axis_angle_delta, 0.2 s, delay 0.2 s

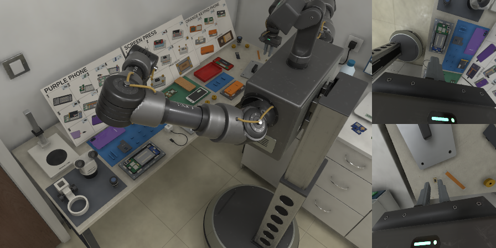R 393 -639 881, 0 0 -100, 100 -2 0, 19. L 440 333 1106, 0 0 -100, 100 -9 0, 0. Base. Camera -163 841 1967, 41 -52 -75, -78 -62 0

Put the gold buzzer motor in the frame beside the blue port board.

right position: 0.0 0.0 -1.9; rotation: 0.19 -0.95 0.24 0.1
left position: 0.0 0.0 0.0
